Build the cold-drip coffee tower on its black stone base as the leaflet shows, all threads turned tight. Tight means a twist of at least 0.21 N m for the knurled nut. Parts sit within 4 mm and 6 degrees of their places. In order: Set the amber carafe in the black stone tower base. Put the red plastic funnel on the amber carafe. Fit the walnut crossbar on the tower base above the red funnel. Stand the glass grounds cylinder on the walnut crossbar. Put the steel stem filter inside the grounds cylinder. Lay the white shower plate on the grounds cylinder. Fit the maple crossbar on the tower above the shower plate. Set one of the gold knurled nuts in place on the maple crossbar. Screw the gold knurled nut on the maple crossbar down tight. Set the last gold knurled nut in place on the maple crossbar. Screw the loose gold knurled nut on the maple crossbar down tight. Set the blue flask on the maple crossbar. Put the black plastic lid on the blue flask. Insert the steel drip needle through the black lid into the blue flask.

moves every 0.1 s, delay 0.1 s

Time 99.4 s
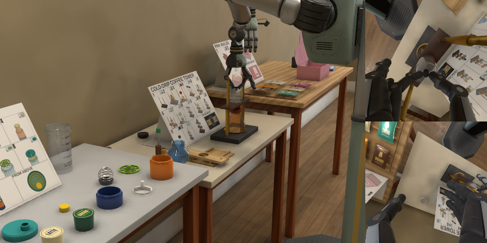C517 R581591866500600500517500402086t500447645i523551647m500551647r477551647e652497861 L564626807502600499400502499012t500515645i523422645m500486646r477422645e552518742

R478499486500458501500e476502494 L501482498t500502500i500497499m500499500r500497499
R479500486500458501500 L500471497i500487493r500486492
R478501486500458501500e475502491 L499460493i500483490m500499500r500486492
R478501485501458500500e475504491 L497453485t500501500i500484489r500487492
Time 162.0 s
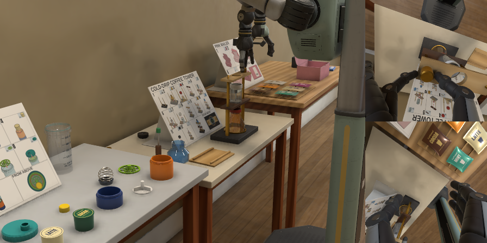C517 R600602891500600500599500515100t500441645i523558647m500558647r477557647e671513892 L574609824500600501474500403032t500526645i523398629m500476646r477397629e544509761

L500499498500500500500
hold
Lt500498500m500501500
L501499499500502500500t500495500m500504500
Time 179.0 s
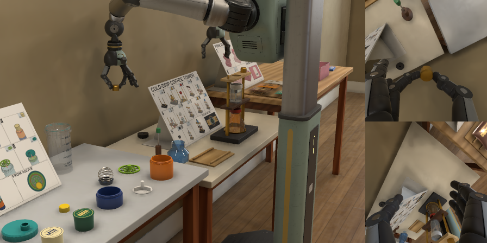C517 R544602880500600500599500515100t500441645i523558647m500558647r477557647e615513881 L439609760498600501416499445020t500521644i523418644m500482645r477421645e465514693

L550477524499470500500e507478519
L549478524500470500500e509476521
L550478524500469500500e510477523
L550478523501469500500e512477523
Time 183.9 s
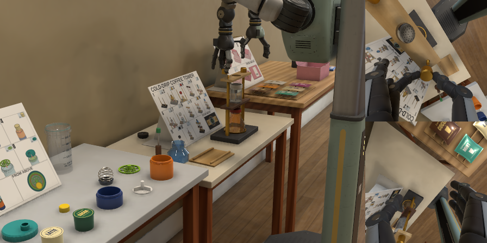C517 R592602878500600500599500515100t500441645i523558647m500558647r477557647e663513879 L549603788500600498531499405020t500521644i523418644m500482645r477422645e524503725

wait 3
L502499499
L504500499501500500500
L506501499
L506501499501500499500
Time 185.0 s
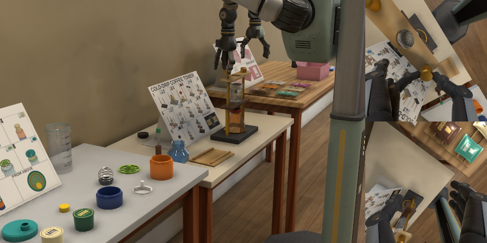C517 R592602878500600500599500515100t500441645i523558647m500558647r477557647e663513879 L552604789501600501532500405020t500521644i523418644m500482645r477422645e523504725

L501504499
L500504499
L500504498
L500505498
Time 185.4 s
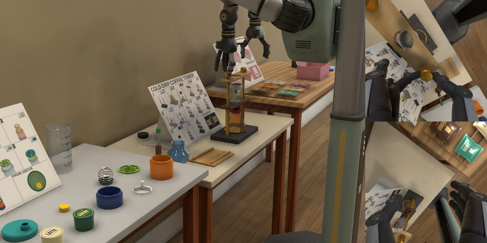C517 R592602878500600500599500515100t500441645i523558647m500558647r477557647e663513879 L553606789501600501532500405020t500521644i523418644m500482645r477422645e523505726

L500505498
L501504499
L500502499
L500499498
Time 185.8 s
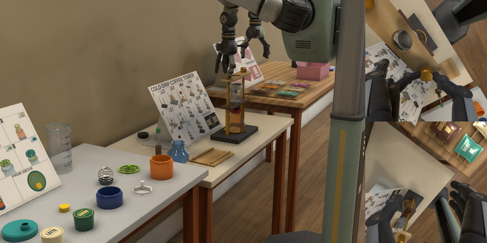C517 R592602878500600500599500515100t500441645i523558647m500558647r477557647e663513879 L553608789501600501532501405020t500521644i523418644m500482645r477422645e523506726

L500499499
hold
hold
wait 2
L500499499500508500500
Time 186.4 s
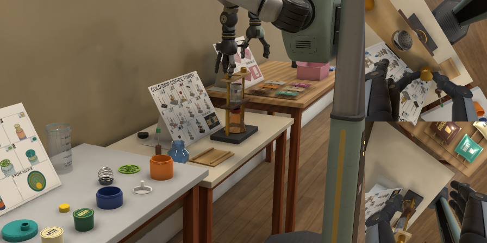C517 R592602878500600500599500515100t500441645i523558647m500558647r477557647e663513879 L553607789501600501532500405020t500521644i523418644m500482645r477422645e523506726

L500499499500518500500t500478491i500501500m500533483
L500499499500533500500
L500499499500547500500e506490503
L500500498499552500500i500503501
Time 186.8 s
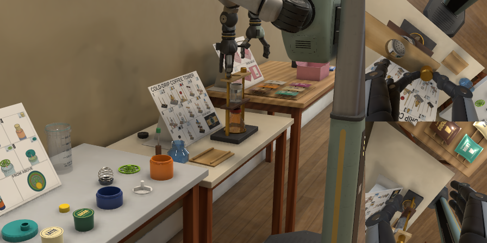C517 R592602878500600500599500515100t500441645i523558647m500558647r477557647e663513879 L553607789501600501484501401020t500521644i523420644m500482645r477422645e524504727

L500499498499554501500e508488504
L499499498500555500500
L499499498500554500500e508488503
L499500498500554500500
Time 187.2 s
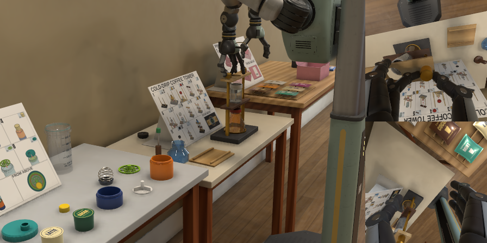C517 R592602878500600500599500515100t500441645i523558647m500558647r477557647e663513879 L553607789501600501417501445020t500520644i523422645m500482646r477422645e527499728

L499500498499554500500m500535482e509488505
L498499498499554500500
L498499498500554500500
L498499498500554500500t500480491m500534482e511488504
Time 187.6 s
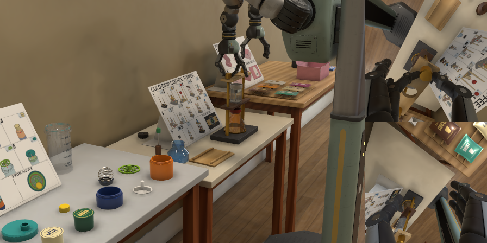C517 R593602878500600500599500515100t500441645i523558647m500558647r477557647e663513879 L553607789501600500403501523020t500519644i523422645m500481646r477422645e530494729

L498500498500555501500t500481492m500533483
L498499498500554501500
L497499498500554500500t500482493m500532484e512488505
L497500498500554500500
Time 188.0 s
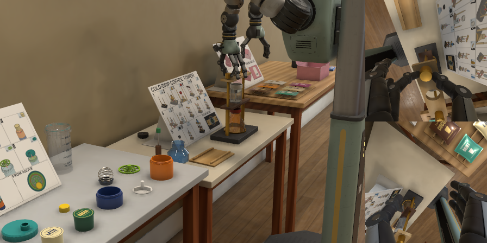C517 R593602878500600500599500515100t500441645i523558647m500558647r477557647e663513879 L554608789501600500452500588020t500520644i523422645m500481646r477422645e535488730

L497499498500554501500
L497500498500554501500t500482493m500531485e513490506
L497500499500553500500t500483493
L497499499500553500500
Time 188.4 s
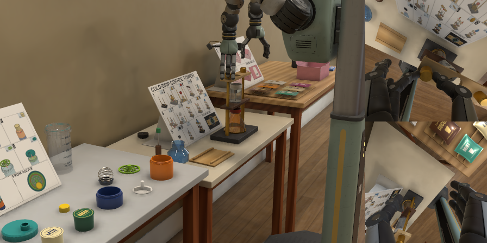C517 R593602878500600500599500515100t500441645i523558647m500558647r477557647e663513879 L554608789501600500531500595021t500520644i523422645m500482646r477422645e541484732

L497500499500554500500m500529486
L498500499500554500500e505498503
L498499499500554500500
L498500500500554500500e500502501
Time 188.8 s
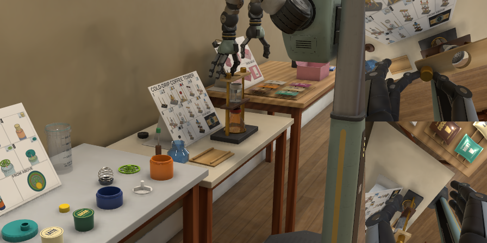C517 R592602878500600500599500515100t500441645i523558647m500558647r477557647e663513879 L553608788501600500591499541021t500521644i523422645m500483646r477422645e544481733

L498500500500554500500
L498499500500554500500
L498499500500550501500
L499499500500531500500
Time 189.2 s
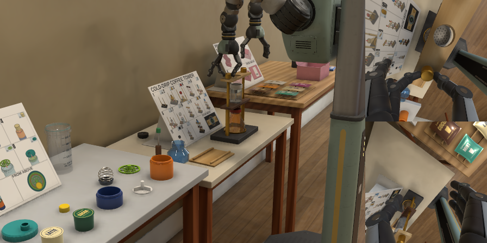C517 R592602878500600500599500515100t500441645i523558647m500558647r477557647e663513879 L553608788500600500593500464021t500522644i523422645m500484646r477422645e547480734

L499499500500512500500
hold
hold
L500499499500500500500
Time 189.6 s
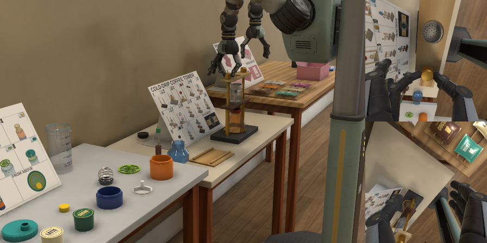C517 R592602878500600500599500515100t500441645i523558647m500558647r477557647e663513879 L553608788501600500588499453021t500522644i523422645m500483646r477422645e547479734

hold
hold
hold
L500499498500500500500
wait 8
L500499499501498500500t500489496m500515494
